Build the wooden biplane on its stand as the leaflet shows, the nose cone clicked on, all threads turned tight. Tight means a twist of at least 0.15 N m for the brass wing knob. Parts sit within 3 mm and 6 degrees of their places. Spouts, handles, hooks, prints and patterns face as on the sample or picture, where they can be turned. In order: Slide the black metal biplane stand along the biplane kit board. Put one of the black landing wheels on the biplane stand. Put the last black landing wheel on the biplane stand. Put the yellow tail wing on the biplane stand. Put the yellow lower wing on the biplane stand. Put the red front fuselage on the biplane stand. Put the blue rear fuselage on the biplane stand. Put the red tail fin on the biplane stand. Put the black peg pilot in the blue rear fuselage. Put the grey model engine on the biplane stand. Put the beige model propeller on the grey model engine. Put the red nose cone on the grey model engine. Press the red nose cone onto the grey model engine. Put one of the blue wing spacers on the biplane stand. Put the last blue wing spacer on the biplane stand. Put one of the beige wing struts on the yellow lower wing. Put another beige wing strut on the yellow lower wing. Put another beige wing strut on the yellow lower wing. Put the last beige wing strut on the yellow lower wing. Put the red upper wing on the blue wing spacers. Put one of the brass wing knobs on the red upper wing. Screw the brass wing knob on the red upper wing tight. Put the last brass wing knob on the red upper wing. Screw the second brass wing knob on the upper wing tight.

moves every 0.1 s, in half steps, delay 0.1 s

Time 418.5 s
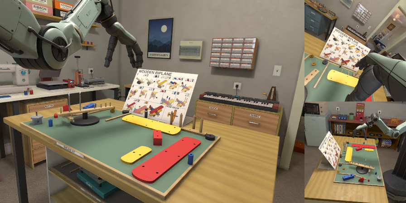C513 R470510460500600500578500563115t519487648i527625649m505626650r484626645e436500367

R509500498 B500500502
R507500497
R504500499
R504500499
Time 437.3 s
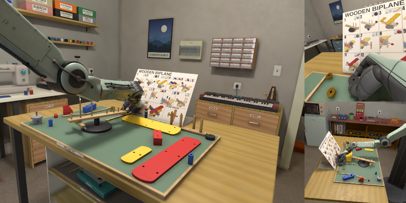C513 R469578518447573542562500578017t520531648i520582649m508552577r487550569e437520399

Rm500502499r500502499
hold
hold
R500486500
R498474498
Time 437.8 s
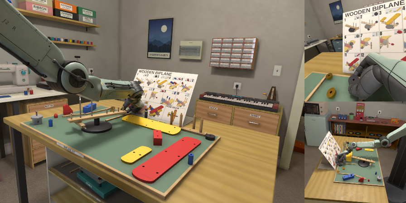C513 R469577519447573542562500578018t519531648i520582649m508554576r487552568e437520398

R491470492495502495500
R481472482490504490500
R477470479490506486500
R470474474487506483500
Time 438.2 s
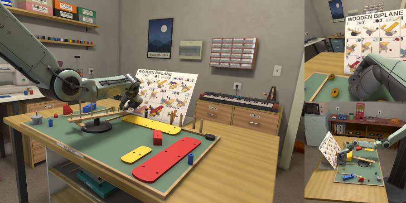C513 R466570515453579540565500576018t519531648i520582649m508554576r487552568e431527394

R463478469482506478500
R456480465478508476500
R449482460477508471500
R441484454473508469500
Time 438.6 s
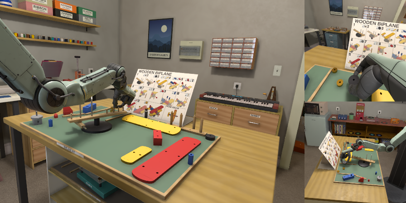C513 R458566507472591529570498572018t519531648i520582649m508554576r487552568e420535389

R436488451470510466500
R436490453470510466500
R435496455470508466500
R433498455470508464500
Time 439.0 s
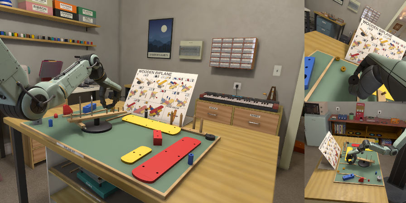C513 R445564495498599510574494567018t519531648i520582649m508554576r487552568e407539387

R431502454470508464500
R431506454470508466500
R433510455470508466500
R433512455470508466500
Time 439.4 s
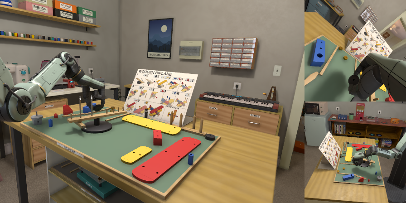C513 R433565485522597492576488563018t519531648i520582649m508554576r487552568e398540387

R431514454470508464500
R431518454470506464500
R434522453472506466500t503517496
R438522452474506467500
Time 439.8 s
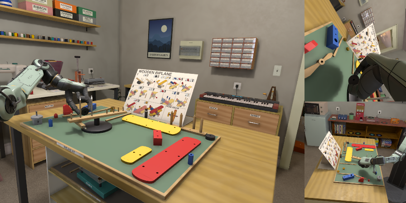C513 R420567474545584471576481562018t519531648i520582649m508554576r487552568e387541386

R450522452477506469500
R463520456480504476500
R484514466486504485500
R501506476493502495500
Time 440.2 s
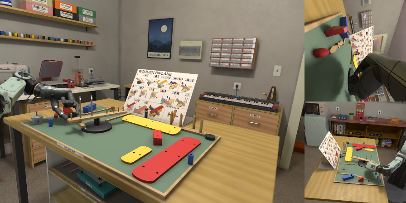C513 R411571463561567457574474562018t520531648i520582649m508554576r487552568e380541383

R507502485
R508500491
hold
hold
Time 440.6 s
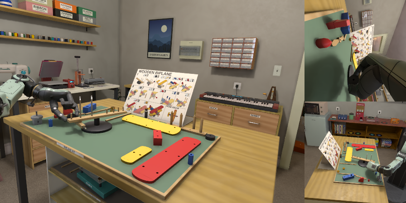C513 R412571460561566456574474563018t520531648i520582649m508554576r487552568e380542381

R500500500
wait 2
R500502498
R500504498498502498500
R502504498
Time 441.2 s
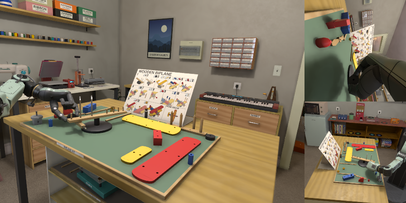C513 R412571460561566456574474563018t520531648i520582649m508554576r487552568e380542381

R503502496498500498500
R503502494
R503502494
R505500495
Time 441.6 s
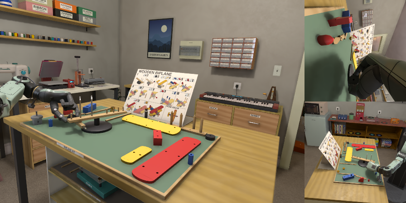C513 R413572459562564455574474563018t520531648i520582649m508554576r487552568e381542381

R505500495
R505500493
hold
hold
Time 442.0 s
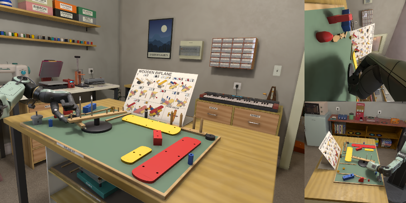C513 R414572458562564455574474563018t520531648i520582649m508554576r487552568e381543380

hold
R500500498
R503500494
R506500491502500502500
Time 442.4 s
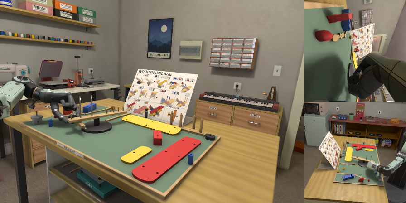C513 R414572458562564455574474563018t520531648i520583649m508554576r487552568e381543379

R508500491
R508500491502498500500
R506498491502498500500
R505498493
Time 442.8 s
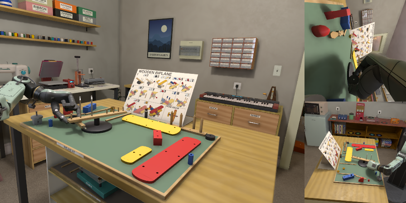C513 R416572456561566456573474563018t520531648i520583649m508554576r487552568e382544377

R507500493502500500500
R505500493
R503500496502500500500
hold
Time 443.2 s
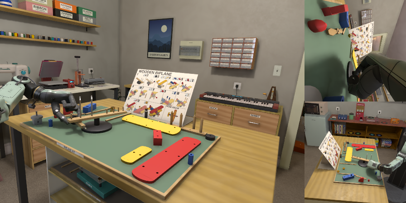C513 R417572455561567457573473563018t521531648i520583649m508554576r487552568e383546375

hold
Rt500509498i501491498
Rt500501500i500499500
Rt500499500i500501500
hold
Rt500499500i500501500
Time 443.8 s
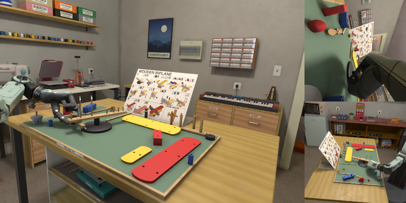C513 R417572455561567457573473563021t521530648i520584650m508554576r487552568e383546375

Rt500499500
Rt500496500i500504500
Rt500492500i500507500m500499506r500498505
Rt499493500m500499507r500499506
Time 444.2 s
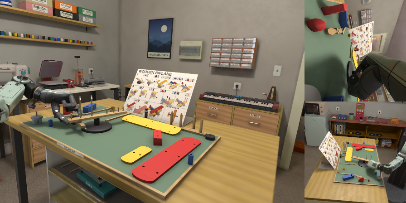C513 R417572455561567457573473563023t521528648i520586650m508554576r487552568e383546375

Ri500503500m500500507r500499506
Rm500500507r500499506
Rm500499506r500498505
Rm500499504r500499504
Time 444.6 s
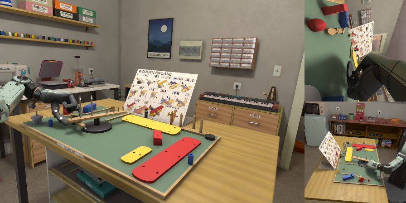C513 R417572455561567457573473563032t520521648i520592650m508553585r487550575e383546375

Rm500500502
Rr500500501
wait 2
R491490504
R483478513
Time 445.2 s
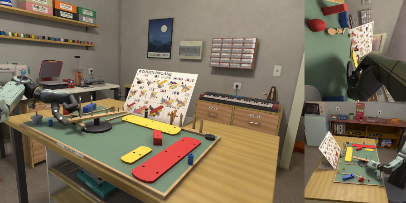C513 R417572455561567457573473563032t520521648i520592650m508553589r487549579e383545375

R476458522498500502500
R476440528
R499422528495502505500
R530412522490502508500
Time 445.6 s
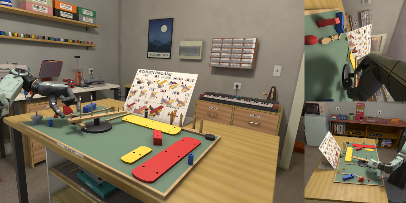C513 R412561460560567456574475563032t520521648i520592650m508553589r487549579e380541383

R558416515490502510500
R574428506490502510500
R584438499492500511500
R590446497494500511500
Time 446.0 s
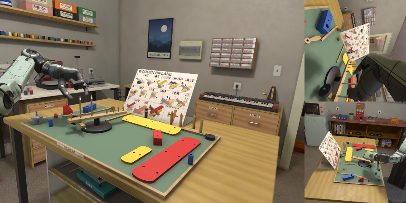C513 R423545462555568451576485563032t520521648i520592650m508553589r487549579e384538390

R595456493494498511500
R600462490494498511500
R600466488498498512500
R600472486500496512500
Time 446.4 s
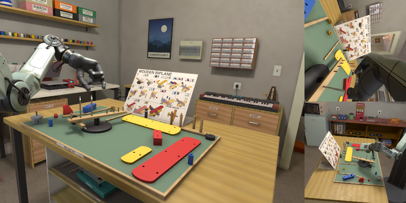C513 R447534461547571448576496564032t520521648i520592650m508553589r487549579e397535395

R603478485500496512500
R603482485500496512500
R605488485502494511500
R605492483504494511500
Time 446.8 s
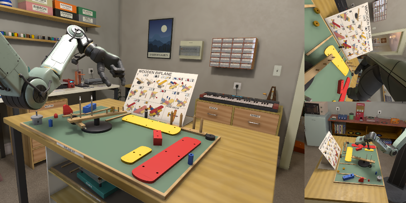C513 R466530458542575448575504566032t520521648i520592650m508553589r487549579e407533396

R605496481504496509500
R603500481507496507500
R603506481507494507500
R601510480507494507500
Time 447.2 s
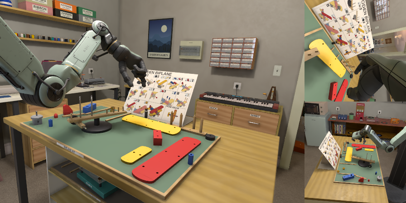C513 R493529453537580453571508570032t520521648i520592650m508553589r487549579e425529394

R601514480507494507500
R601518480509494506500
R601524480509496504500
R599528480509496504500
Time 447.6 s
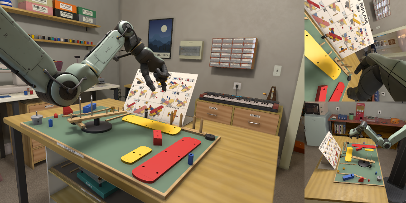C513 R516533449535584459568508573032t520521648i520592650m508553589r487549579e437527390

R597534480509494504500
R597538482510494502500
R593544481510496502500
R591548481510496500500
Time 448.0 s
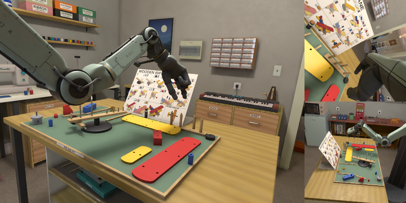C513 R538540445533588465565506575032t520521648i520592650m508553589r487549579e448523385

R589556482508496500500
R583564483508498500500
R574570485508498500500
R563578488506496499500
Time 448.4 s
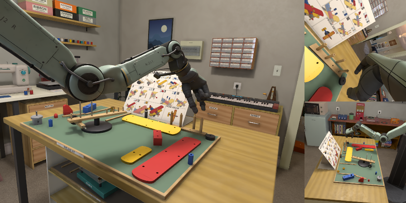C513 R555551441533590470564503577032t520521648i520592650m508553589r487549579e455520382

R547574490
R525566495
R510548500502498498500
R500532502
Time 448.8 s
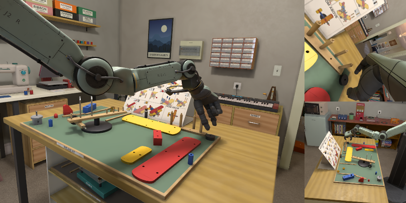C513 R566567439533590472563501578032t520521648i520592650m508553589r487549579e461515380

R498518502502500498500
R498512502
hold
R498502502
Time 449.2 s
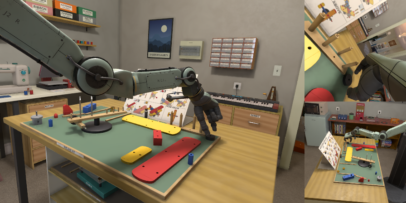C513 R567572439533590474563500578032t520521648i520592650m508553589r487549579e461515379

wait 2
R500500500
hold
R500502500
R500510502
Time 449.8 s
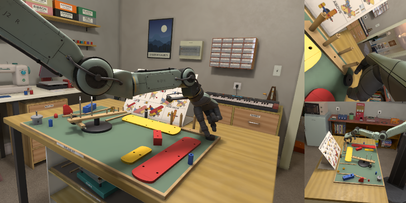C513 R567572439533590474563499578032t520521648i520592650m508553589r487549579e461516379

R497520504
R497524504500498500500
R500522502
R500512500500500500500
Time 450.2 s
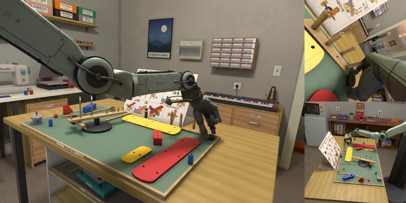C513 R566577440533590474562500578032t520521648i520592650m508553589r487549579e461515380

R500504498
hold
Rt500499500
Rt500501500i500499500
Rt500504500i500496500
Rt500508500i500492500
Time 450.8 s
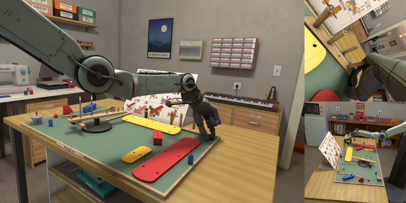C513 R566577440533591473563500578031t520521648i520591650m508553589r487549579e461514380

Rt500511500i500490500
Rt500510500i501489500
Rt500499500i500499500
Rt501504499i501494499m500500499r500500499
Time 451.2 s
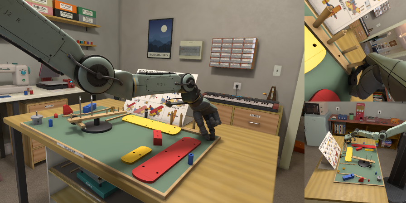C513 R567577440533590474563500578019t519530649i520583650m508553589r487549579e461515380

Rt502512497i502487497m500500496r500500496
Rt502517496i502483496
Rm500500496r500500496
Rt501516496i503482495m500500496r500500497
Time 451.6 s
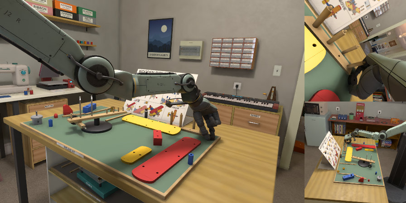C513 R567577440534590474563499578017t520531648i520582650m508553585r487549575e461515380

Rm500500496r500500497
Rm500500496r500501497
R498498500m500500496r500501497
R498488500
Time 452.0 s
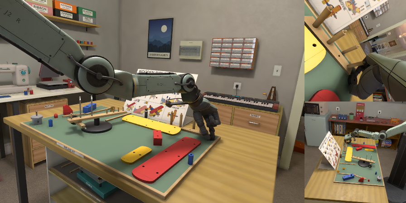C513 R566577439533591474563500578017t519531648i520582650m508553580r487550571e461515380

R500472500t501514497i502485496m500500497r500501497
R494450497504500503500t501508498i501491498m500501497
R483434491507502507500t501506499i501493499r500501498
R469434482512504512500t501508499i501492499r500501499
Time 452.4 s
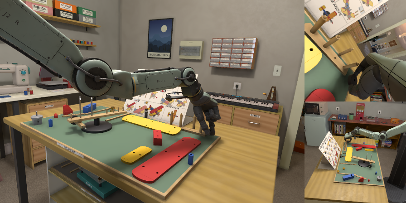C513 R565568439531592476563499578018t519530648i520582650m508554576r487551568e460518378

R455442477517504517500t501511498i501489498
R444456471520504522500t501513497i502487497
R437468470521504526500t501514497i502485496
R429480468523504529500t502516496i503484495
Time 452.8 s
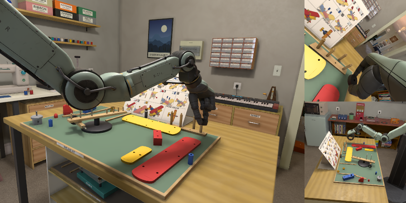C513 R552558434516598490565497576018t519531648i520581650m508554576r487551568e456526371

R426486470525506527500t502517496i503483495
R422494471525506527500
R422498471525504529500
R422502473525504529500
